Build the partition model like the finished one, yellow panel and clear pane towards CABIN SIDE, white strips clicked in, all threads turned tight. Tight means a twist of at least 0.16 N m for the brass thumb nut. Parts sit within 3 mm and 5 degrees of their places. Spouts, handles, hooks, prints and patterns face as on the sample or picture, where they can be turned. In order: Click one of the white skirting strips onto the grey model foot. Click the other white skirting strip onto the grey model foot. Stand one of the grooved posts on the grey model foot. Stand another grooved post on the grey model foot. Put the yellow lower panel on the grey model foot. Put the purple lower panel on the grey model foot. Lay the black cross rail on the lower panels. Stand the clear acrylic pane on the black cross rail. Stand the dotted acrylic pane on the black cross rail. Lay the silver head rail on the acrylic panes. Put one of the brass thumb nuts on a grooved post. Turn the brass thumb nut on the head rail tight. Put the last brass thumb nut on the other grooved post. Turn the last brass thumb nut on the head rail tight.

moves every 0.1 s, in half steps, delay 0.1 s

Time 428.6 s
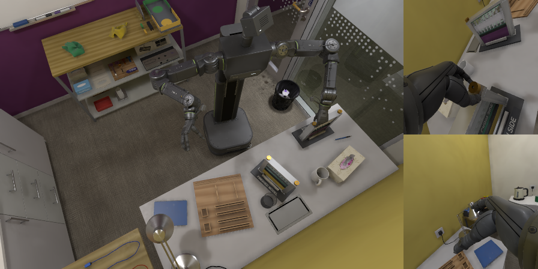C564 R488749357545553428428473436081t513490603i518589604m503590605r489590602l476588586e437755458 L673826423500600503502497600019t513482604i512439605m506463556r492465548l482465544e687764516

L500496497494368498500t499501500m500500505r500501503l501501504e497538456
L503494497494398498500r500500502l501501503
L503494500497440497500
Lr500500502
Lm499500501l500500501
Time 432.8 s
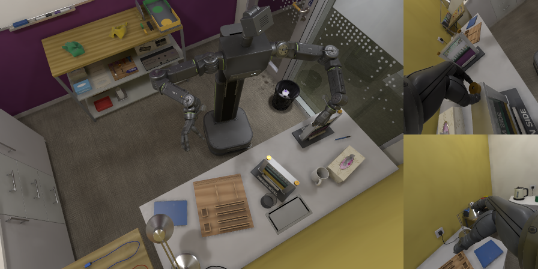C564 R488749357545553428428473436081t513490603i518589604m503590605r489590602l476588586e437755458 L673826422501600502566498575017t513480604i513440605m505462553r492464547l482465543e687768510

L495496503496374502500m500501504r500500503l501502502
L493496502496376502500t500501500m500500505r500501504l501501504
L496494499494372501500m500500505r500503504l500501503
L500494497494368498500m500500505r500502503
L503494497494382498500m500501503r500501504l500500501e497540453
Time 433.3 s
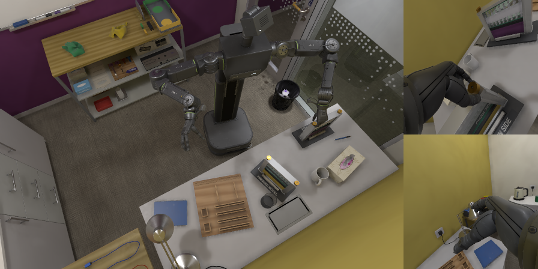C564 R488749357545553428428473436081t513490603i518589604m503590605r489590602l476588586e437755458 L673826423500600503482497598019t513482604i512438605m505463558r492465551l482467546e687764516

L504494498495422496500m500501502l500500501
Lm500500501l500500501
Lm500500501l500500501
L500500503500496500500r500500501l501500503
hold
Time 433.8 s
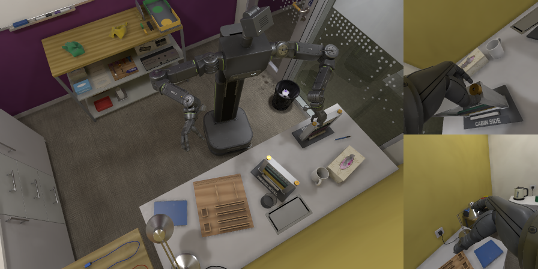C564 R488749356545553428428473436081t513490603i518589604m503590605r489590602l476588586e437755457 L673826422501600500435500576019t513482604i513438605m505464562r492466555l482467548e687769510

hold
Lt500499500i500502500
L499498502502502501500t500496500i500505500
L499498502502504501500
L500498503502510501500t500496500i500505500
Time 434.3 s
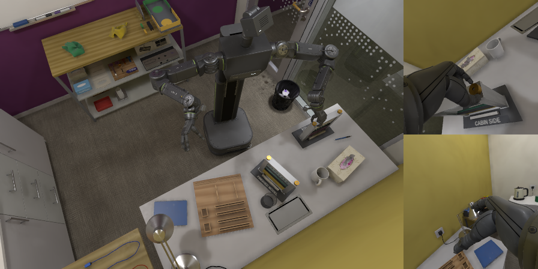C564 R488749357545553428428473436081t513490603i518589604m503590605r489590602l476588586e437755457 L673826422500600500435500576016t513480604i513441605m505464562r492466556l482467550e687769509

L500498503500522500500t500496499i501505499
L500500503500538500500t502479493i503521492m500500498r500500498l500500498
L500500503500562500500t504464483i506534482m500500497
L500498503499584502500t505462479i507536478r500500497l500500498
L500498503499600502500t504462480i507536479m500500497l500500498
